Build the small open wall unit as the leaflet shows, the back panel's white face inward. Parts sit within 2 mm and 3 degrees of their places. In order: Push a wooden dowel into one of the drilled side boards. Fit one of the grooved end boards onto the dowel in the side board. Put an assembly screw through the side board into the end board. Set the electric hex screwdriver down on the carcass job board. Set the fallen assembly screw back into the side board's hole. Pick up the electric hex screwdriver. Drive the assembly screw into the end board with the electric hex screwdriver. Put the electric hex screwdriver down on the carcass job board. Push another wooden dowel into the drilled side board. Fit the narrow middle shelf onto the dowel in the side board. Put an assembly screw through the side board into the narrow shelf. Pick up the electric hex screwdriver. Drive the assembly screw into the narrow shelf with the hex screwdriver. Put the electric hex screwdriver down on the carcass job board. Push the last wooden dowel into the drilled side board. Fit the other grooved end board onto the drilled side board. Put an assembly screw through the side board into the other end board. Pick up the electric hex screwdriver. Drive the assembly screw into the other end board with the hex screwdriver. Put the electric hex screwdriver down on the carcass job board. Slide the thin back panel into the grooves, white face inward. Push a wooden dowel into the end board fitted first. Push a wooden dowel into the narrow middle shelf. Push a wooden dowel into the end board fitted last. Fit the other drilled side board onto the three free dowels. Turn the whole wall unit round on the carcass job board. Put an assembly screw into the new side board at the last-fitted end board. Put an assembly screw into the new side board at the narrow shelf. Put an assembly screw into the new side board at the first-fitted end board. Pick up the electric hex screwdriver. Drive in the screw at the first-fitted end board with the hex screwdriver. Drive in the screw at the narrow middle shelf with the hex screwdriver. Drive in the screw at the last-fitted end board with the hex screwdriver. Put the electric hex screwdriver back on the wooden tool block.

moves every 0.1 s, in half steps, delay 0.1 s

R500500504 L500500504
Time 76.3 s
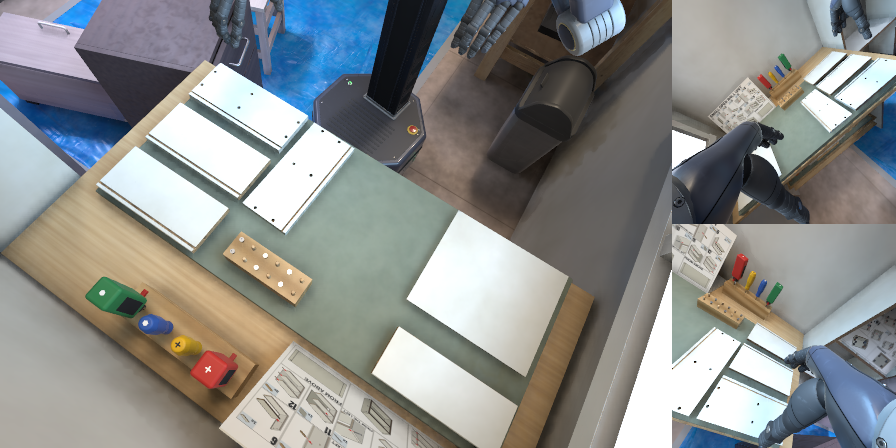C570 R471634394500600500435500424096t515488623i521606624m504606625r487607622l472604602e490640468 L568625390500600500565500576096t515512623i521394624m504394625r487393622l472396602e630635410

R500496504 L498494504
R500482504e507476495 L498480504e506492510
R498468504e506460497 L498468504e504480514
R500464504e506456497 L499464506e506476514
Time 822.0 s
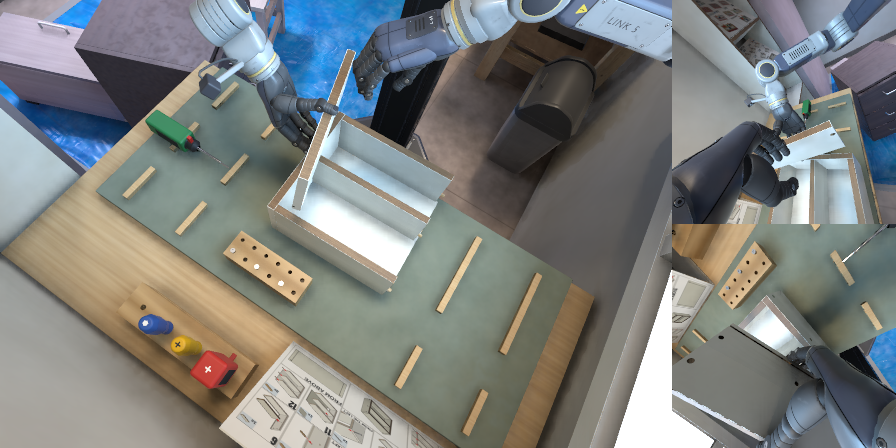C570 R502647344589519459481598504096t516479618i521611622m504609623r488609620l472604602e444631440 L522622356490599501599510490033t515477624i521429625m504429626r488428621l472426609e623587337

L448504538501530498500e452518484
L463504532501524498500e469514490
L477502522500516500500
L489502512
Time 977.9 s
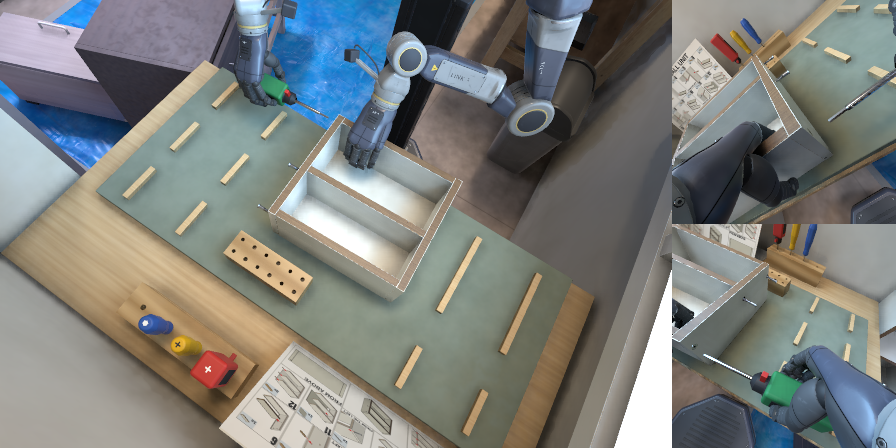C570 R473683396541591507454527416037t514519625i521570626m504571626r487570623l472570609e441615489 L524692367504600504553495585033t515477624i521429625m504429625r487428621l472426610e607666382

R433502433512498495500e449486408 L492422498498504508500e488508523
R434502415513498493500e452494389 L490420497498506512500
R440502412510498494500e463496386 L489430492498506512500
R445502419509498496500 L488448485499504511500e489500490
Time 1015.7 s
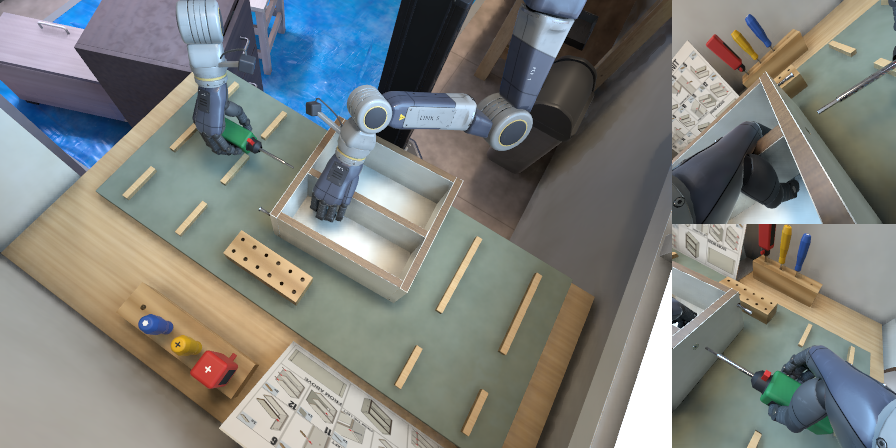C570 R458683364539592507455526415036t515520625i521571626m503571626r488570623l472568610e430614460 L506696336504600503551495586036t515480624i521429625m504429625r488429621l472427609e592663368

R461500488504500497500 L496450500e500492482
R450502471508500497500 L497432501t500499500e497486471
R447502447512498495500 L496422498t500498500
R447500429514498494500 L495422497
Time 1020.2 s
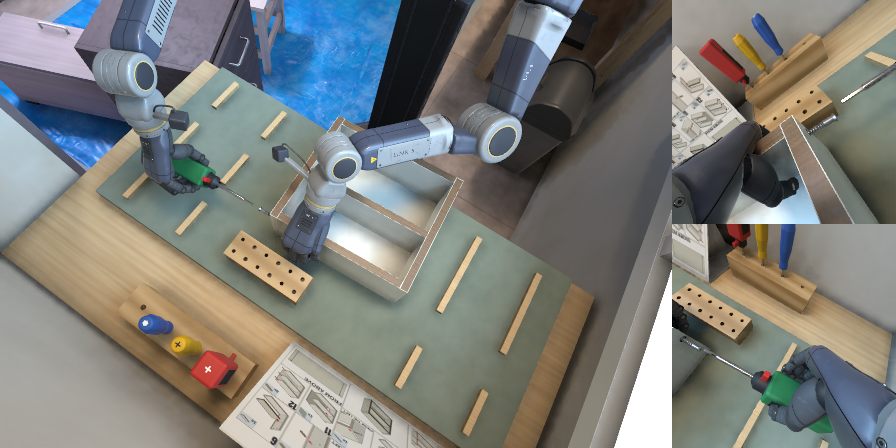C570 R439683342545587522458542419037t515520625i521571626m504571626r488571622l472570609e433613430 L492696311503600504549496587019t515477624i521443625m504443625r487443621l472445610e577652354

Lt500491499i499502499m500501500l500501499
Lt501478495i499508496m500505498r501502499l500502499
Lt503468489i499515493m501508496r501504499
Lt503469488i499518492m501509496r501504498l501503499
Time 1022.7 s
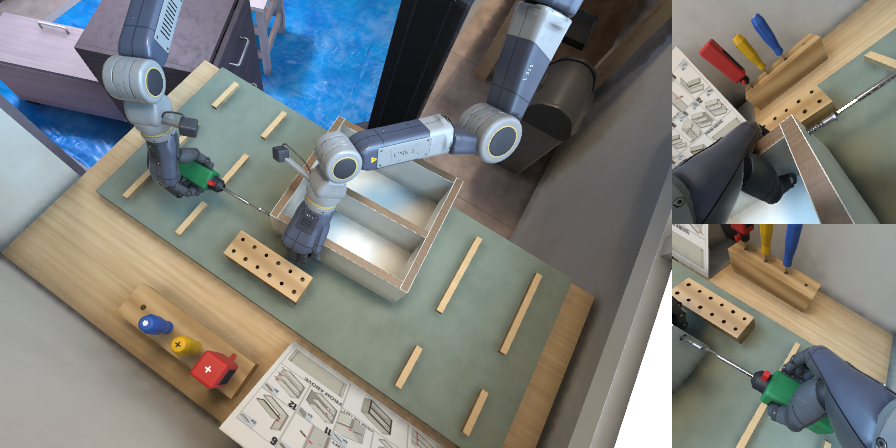C570 R441684341542587524458542420036t516520625i521571626m503571626r488570622l473569609e433613428 L492697311503600503550496587010t516470624i523445625m504445625r488444621l472446609e577652354

hold
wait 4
R500502500
hold
R502500501t500532490i500483495r501497500 Lt504469487m501510495
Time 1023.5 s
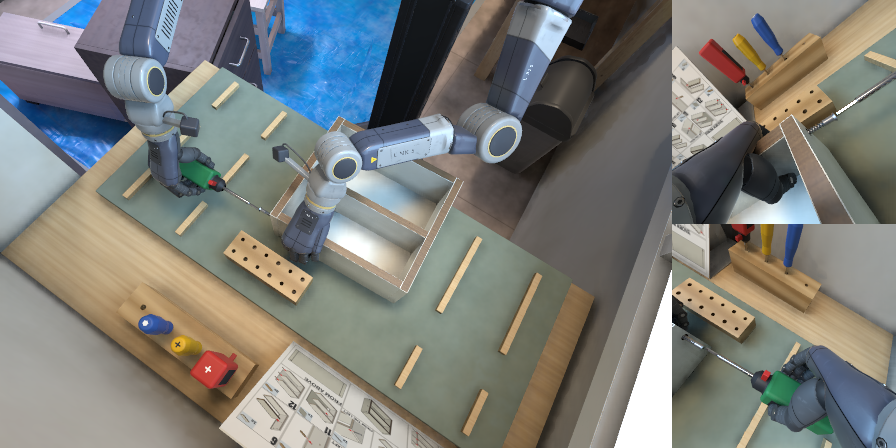C570 R441684341542587524458542420036t516520625i521571626m503571626r488570622l473569609e433613428 L492697311503600503550496587010t516470624i523445625m504445625r488444621l472446609e577652354

hold
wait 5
R497502501
hold
R497504501
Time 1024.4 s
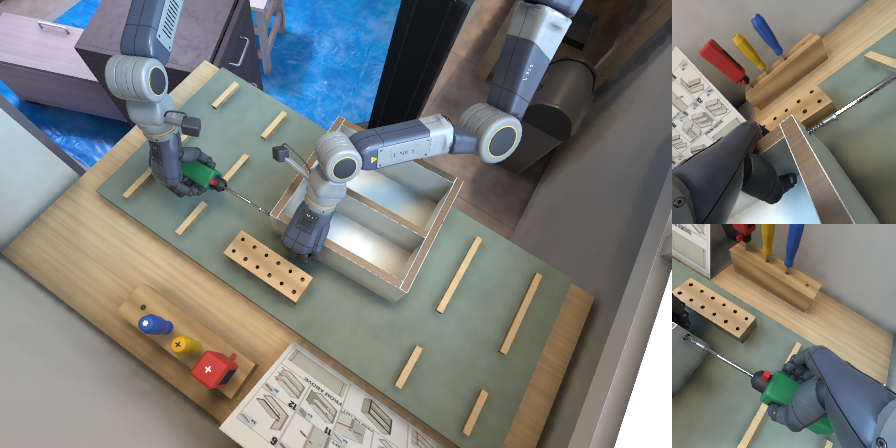C570 R442684341542587524458542420036t516520625i521571626m503571626r488570622l473569609e433613428 L492697311503600503550496587010t516470624i523445625m504445625r488444621l473446609e577652354

R498504499
R502502496
R504500497
R504498497 Li497520490l502502499
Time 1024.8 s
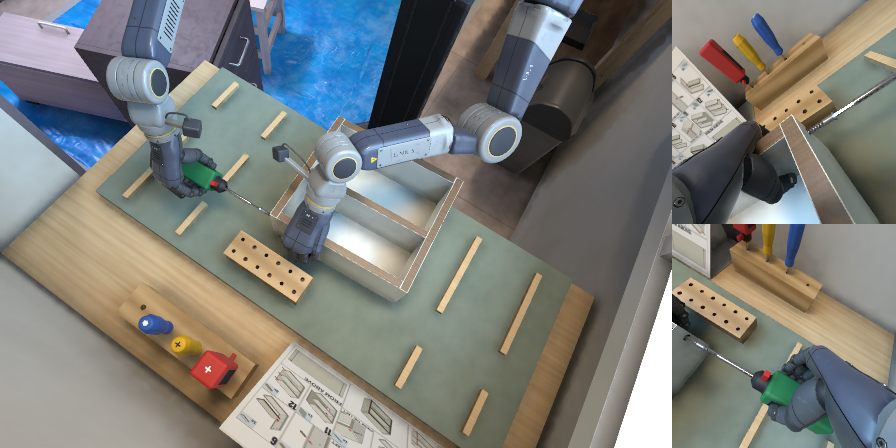C570 R442685341542587524458542420036t515520625i521571626m503571626r488570622l473569609e434613428 L492697311503600503550496587010t516470624i523445625m504445625r488444621l473446609e577652354

R502498496
R502498496
R502498496
R505498496 Li500519491m501511494
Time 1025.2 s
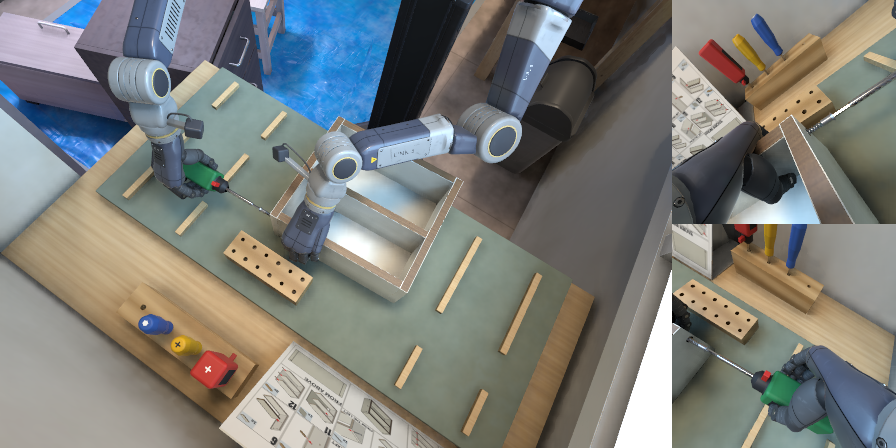C570 R443684340542587524458542420036t515520625i521571626m503571626r488571622l473569609e434613427 L492697311503600503550496587010t515470624i519445625m504445625r488444621l473446609e578652354

hold
R507500495
R508500493
hold
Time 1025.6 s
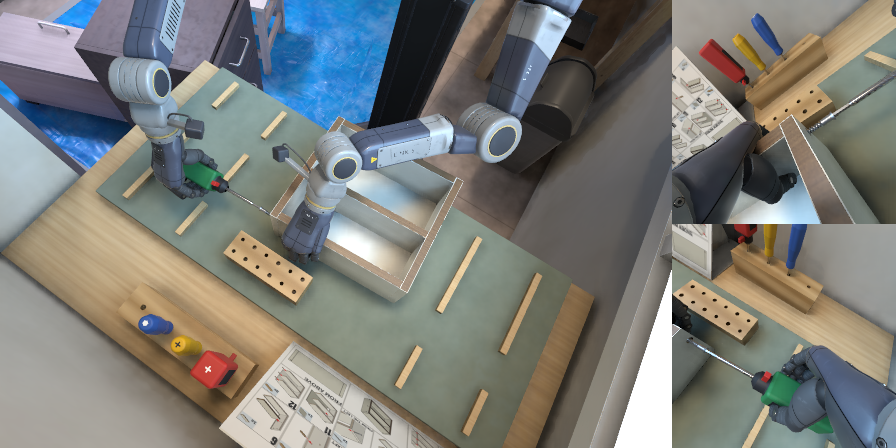C570 R443684340542588524457542420036t514519625i521570626m503571626r488571622l472569609e434613427 L492697311503600503550496587010t516470624i522445625m505445625r488444621l473446609e578652354

hold
R508500497
Re502490488
Ri499484496m502488495r500496499 Li498520490l501501500
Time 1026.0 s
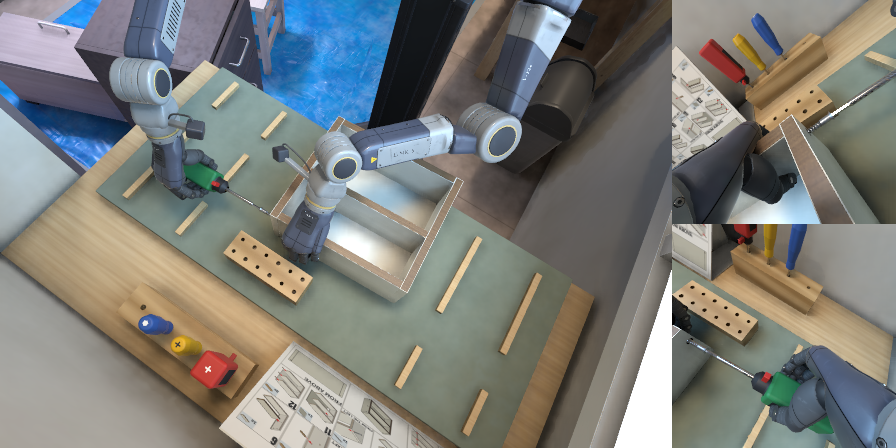C570 R443684340542588524457542420036t514519625i521570626m503571626r488571622l472569609e434612427 L492697311503600503550496587010t516470624i522445625m505445625r488444621l473446609e578652354

hold
hold
Lt505469487i501519491l501502499
hold
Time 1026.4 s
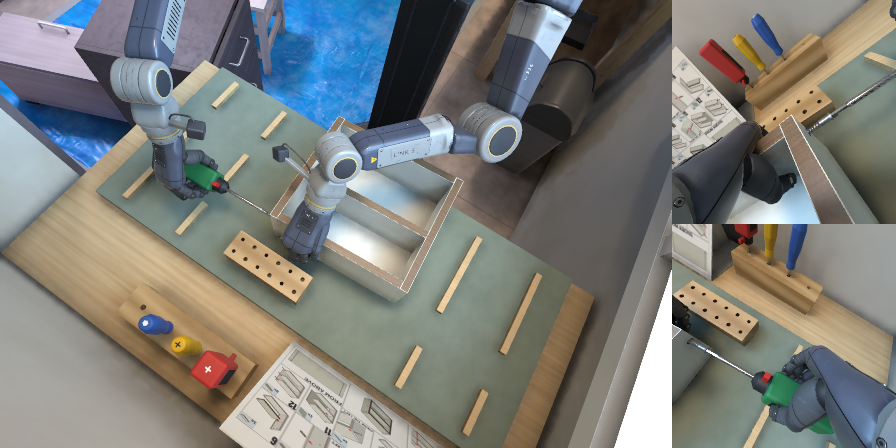C570 R443684340542588523457542420036t514519625i520570626m504571625r488570622l472569609e434612427 L492697311503600503550496587010t515470624i518445625m505445625r488444621l473445609e578652354

Rt503532490l500498500
hold
hold
hold
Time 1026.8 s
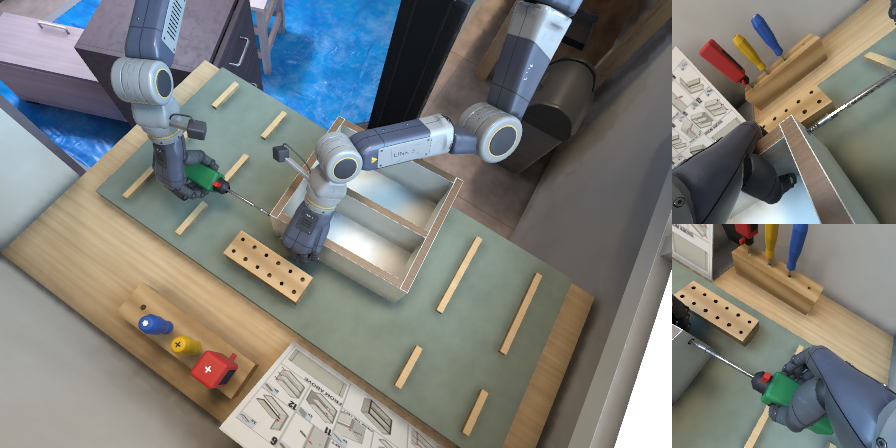C570 R444684340542588523457542420037t514519625i520570626m504570625r488570622l472569609e434612427 L492697311502600503550496587010t515470624i517445624m505445625r488444621l472446609e578652354

hold
R504500497
hold
R504500497 Ll500501500
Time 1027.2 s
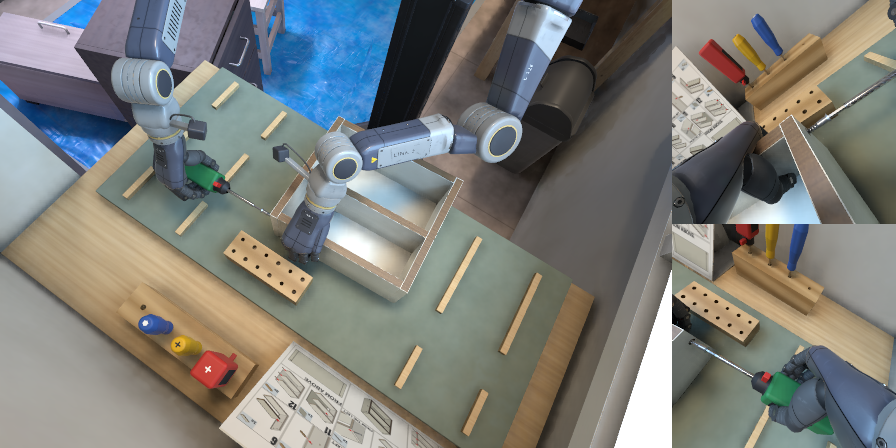C570 R444684339541588523457542420037t514519625i520570626m504570625r488570622l472569609e434612427 L492697311503600503550496587010t515470624i517445624m505445625r488444621l472446609e578652354

hold
hold
R505500498
Li502520491l501503499
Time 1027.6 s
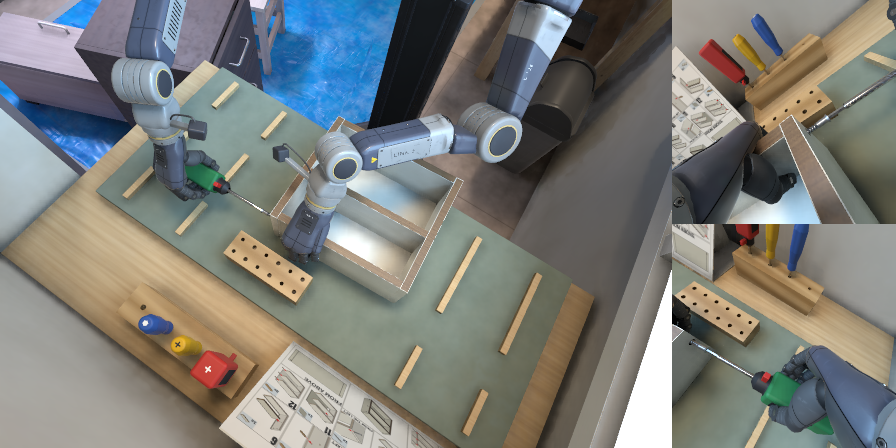C570 R444684339541588523457541420037t514519625i520570626m504570625r488570622l472569609e434612427 L492697311503600503550496587010t515470624i517445624m505445625r488444621l472445609e578652354

hold
R505500496501498498500
Lt503469487i498518491l500502500
Rt504533490i501484496l501498500
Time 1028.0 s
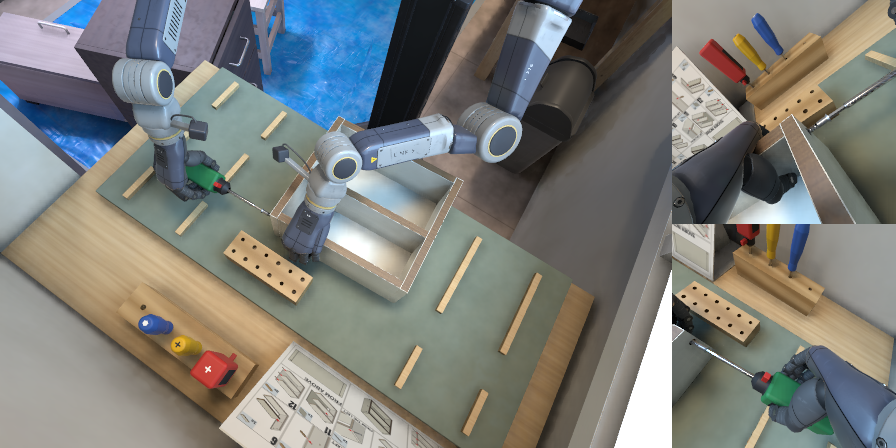C570 R444684339541588523457541419037t514519625i520570626m504570625r488570622l472568609e434612426 L492697311503600503550496587010t516470624i522446625m505445625r488444621l472446609e578652354

hold
R506500497 Li500519491r500503499l501504499
hold
hold
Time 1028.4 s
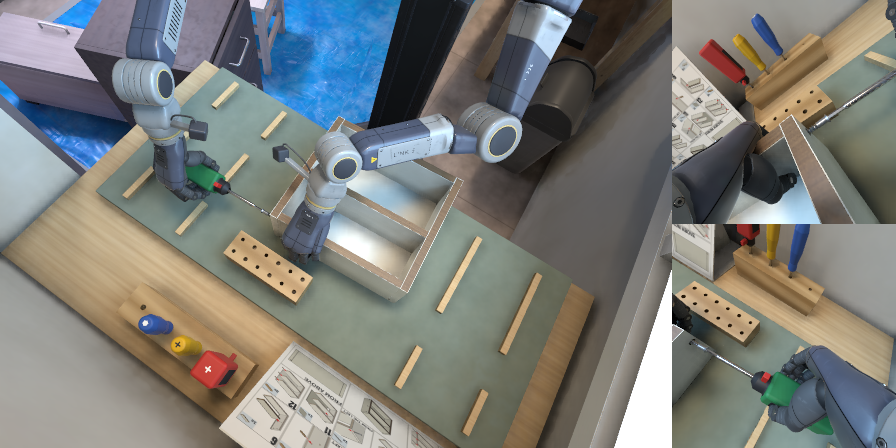C570 R444684339541588523457541419037t515519625i521570626m504570625r488570622l473568609e434612426 L492697311503600503550496587010t516470624i521446625m505445625r487445621l472446610e578652354

hold
hold
R509500496
hold
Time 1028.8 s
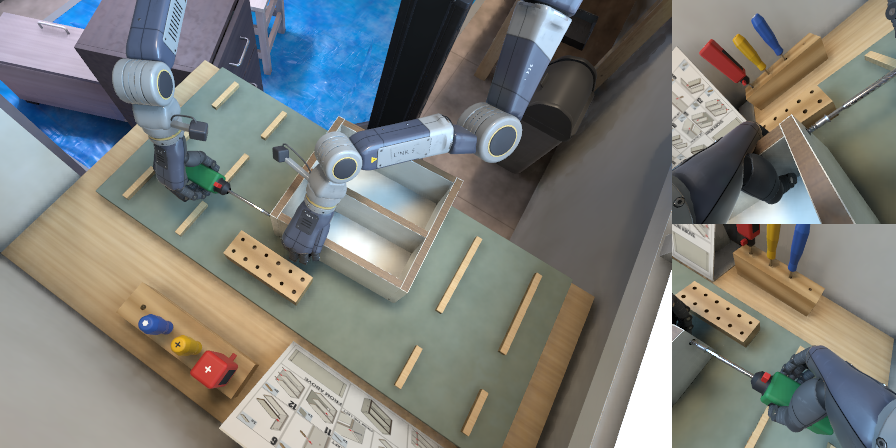C570 R444684339541588523457541419037t515519625i521570626m504570625r488570622l473568609e434612426 L492697311503600503550496587010t516470624i521446625m505445625r487445621l472446610e578652354

hold
R509498496
hold
hold
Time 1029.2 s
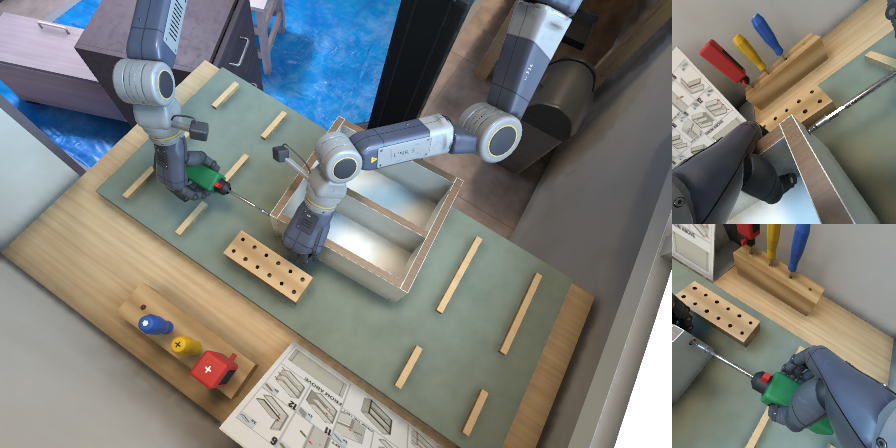C570 R444684339541588523457541420037t515519625i521570626m504570625r488570622l473568609e434612426 L492697311503600503550496587010t516470624i521446625m505445625r487445621l472446610e578652354

R510500494
hold
R510500494502498496500
hold
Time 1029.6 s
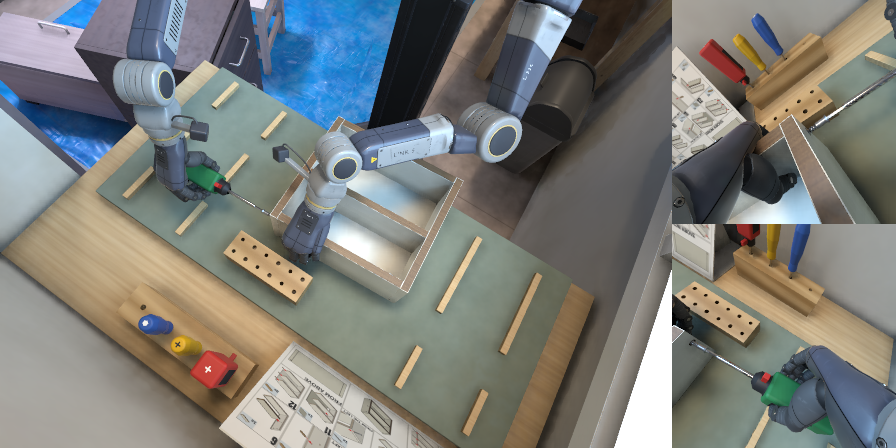C570 R444684339541588524457541419037t515519625i521570625m504570625r488570622l473568609e434612426 L492697310503600503550496587010t516470624i521446625m505445625r487445621l472446610e578652354

hold
hold
hold
Rt505533490m500489496l501498500
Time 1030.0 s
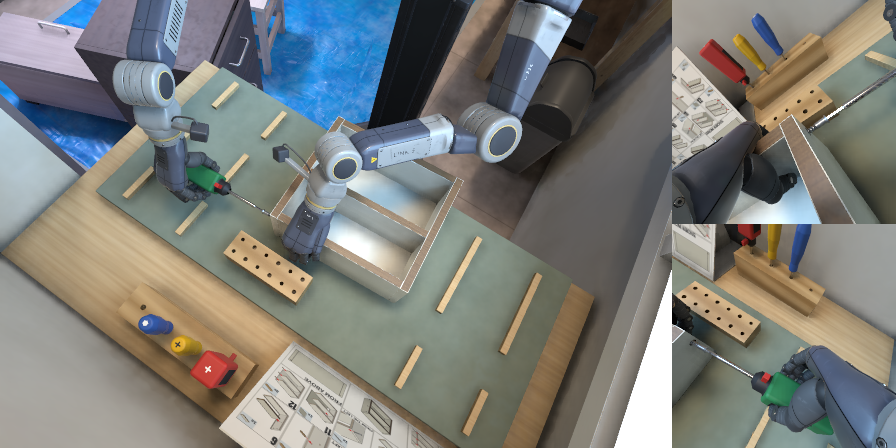C570 R444684339541588524458541419037t515519625i521570625m504570625r488570622l473568609e434612426 L492697310503600503550496587010t516470624i521446625m505445625r487445621l472446610e578652354

hold
Li499518491l502504499
hold
hold
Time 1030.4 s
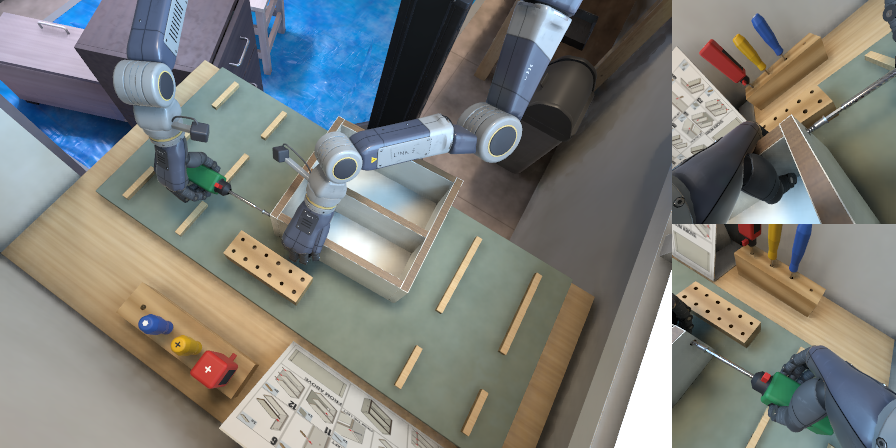C570 R444684339541588524458541419037t515519625i521570625m504570625r488570622l473568609e434612426 L492697311503600503550496587010t515470624i517446624m505445625r487445621l472447610e578652354

Rt506539487i499482496m501488496 Li503521490
Rt507550478i499475492m501484494r500495499l501497499
R509498496t508552476i499474491r500494499
Li500519491
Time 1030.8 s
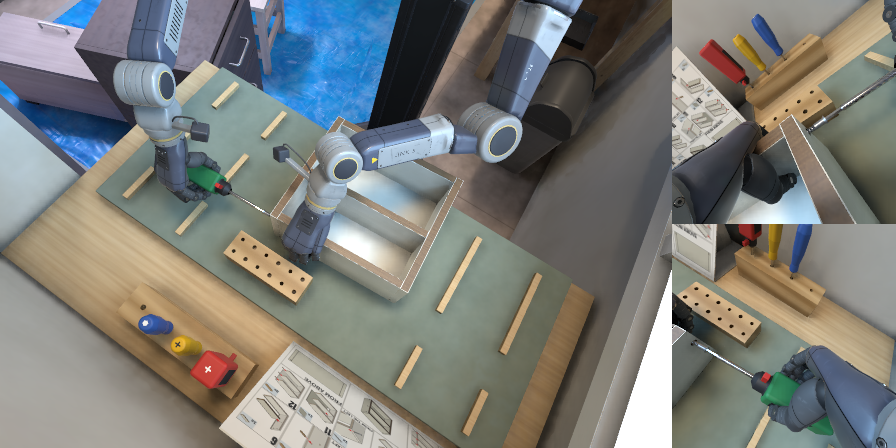C570 R445684339541588524458541419036t515519625i520570625m504570625r488569622l473567609e434612426 L492697310503600503550496587010t516470624i520446625m505445625r487445621l472447610e578652354

Rt508552475l501498500
Li499518492
Li497516493
R507500495503500499500 Li498517492
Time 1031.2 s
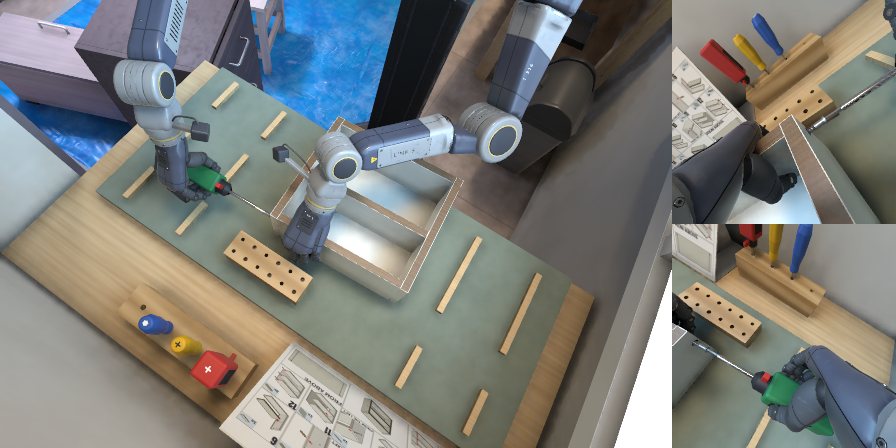C570 R445683338541588524458541419036t515519625i520570625m504570625r487569622l473568609e434612426 L492697311503600503550496587010t515470624i518445625m505445625r487445621l472447610e578652354

Li501520490
Li503521490
R508500497502500496500
Li500518491
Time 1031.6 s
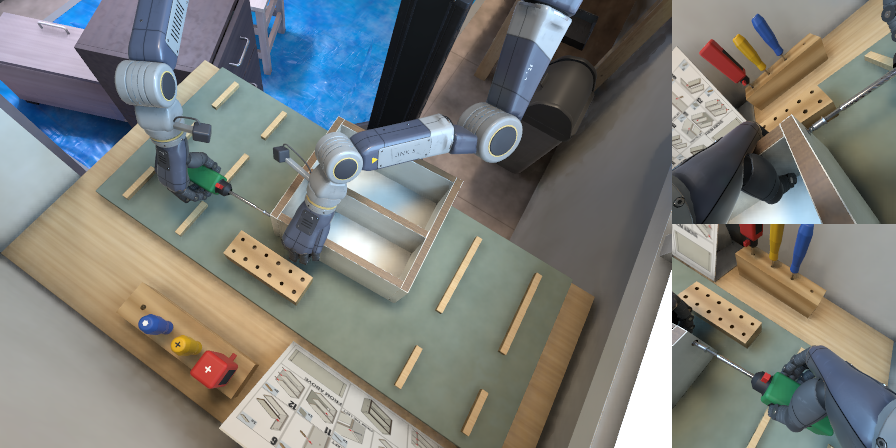C570 R445683338540589524458541419036t515519625i520570625m504570625r487569622l473568609e434612425 L492697310503600503550496587010t516470624i520446625m505445625r487445621l472447610e578652354

hold
hold
Li501519491m499510495
R507500495
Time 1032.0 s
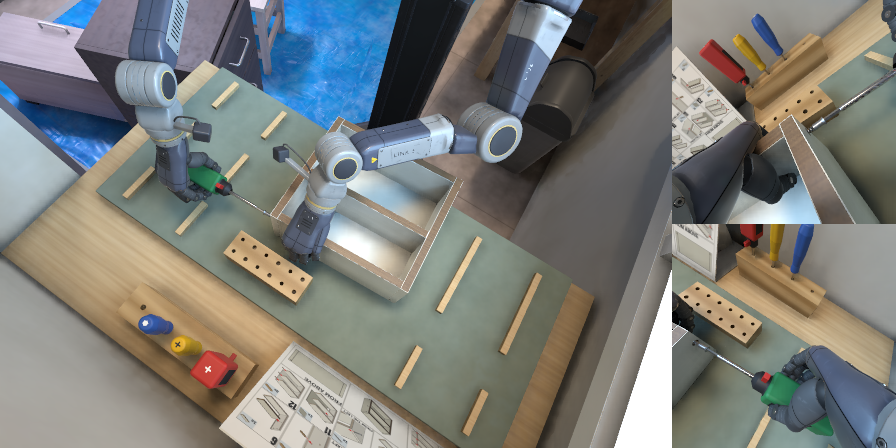C570 R445683338540589524458541419036t515519625i520570625m504570625r487569622l473568609e434612425 L492697310503600503550496587010t515470624i519446625m505445625r487445621l472447610e578652354

hold
Li501520491m501508496
hold
R508500497
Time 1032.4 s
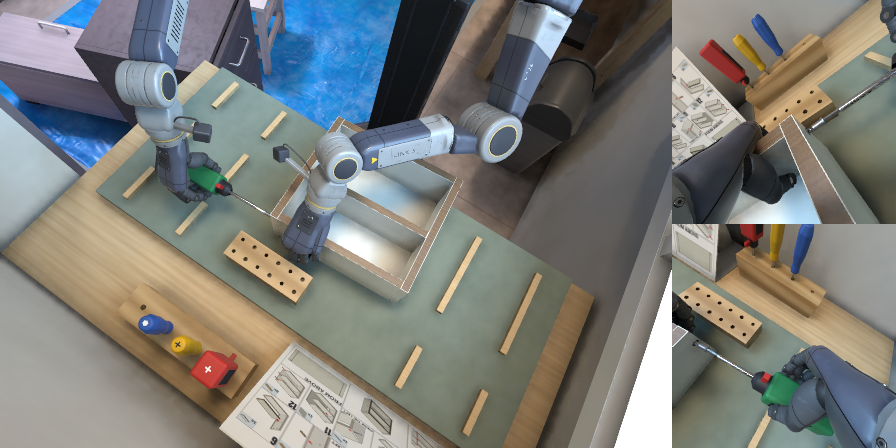C570 R445683338540589524458541419036t515519625i520570625m504570625r487569622l473568609e434612425 L492696310503600503550496586010t515470624i519446625m503445625r487445621l472447610e578652354

hold
hold
R507500495 Lt503469488i500519491m501509496
hold
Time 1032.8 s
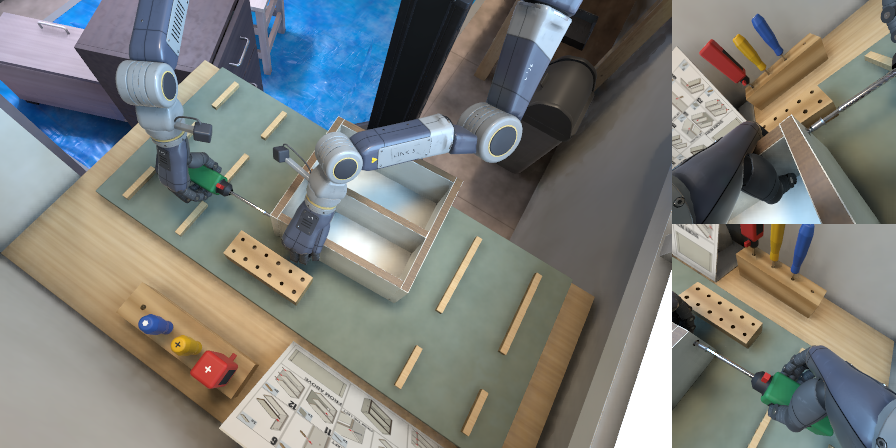C570 R445683338540589524458541419036t515519625i520570625m504570625r487569622l473567609e434612425 L492696310503600503550496587010t515470624i520446625m504445625r487445621l472447610e578652354

hold
Rl500498500 Li499517492l501504498
hold
R508500497
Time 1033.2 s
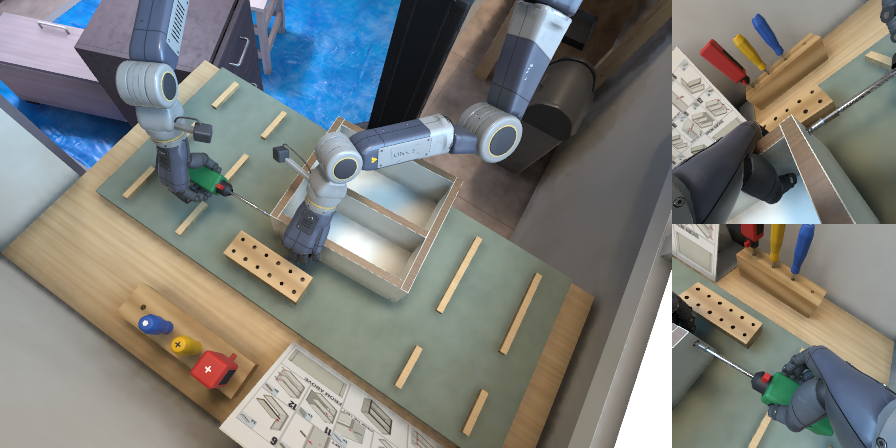C570 R445683338540589524458541419036t515519625i520570625m504570625r487569622l472568609e434612425 L492696310503600503550496587010t515471624i520446625m504445625r487445621l472447610e578652354

Li500518491
R509500496l500497500
Li501520490l502504499
Li503521489
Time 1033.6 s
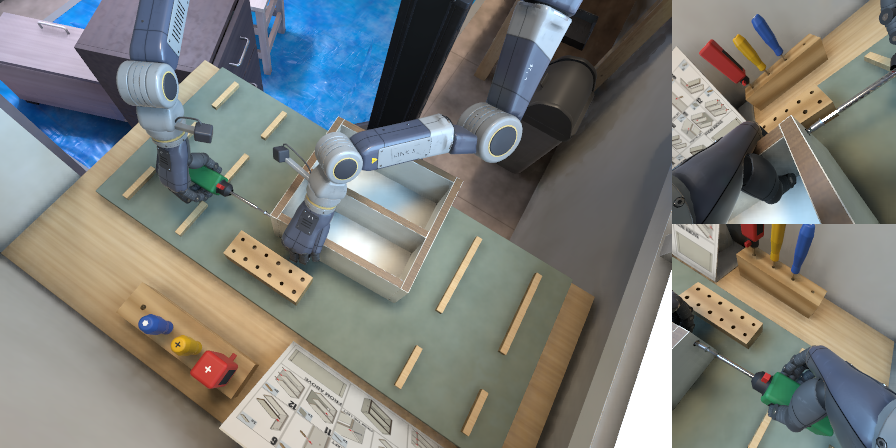C570 R445683338540589524458541419036t515519625i520570625m504570625r487569622l472567609e434612425 L492696310502600503550496586010t515471624i517446625m504445625r487445621l471447609e578652354

Rl501496499
Li500518491
hold
Lt502469487i499517492l502503499
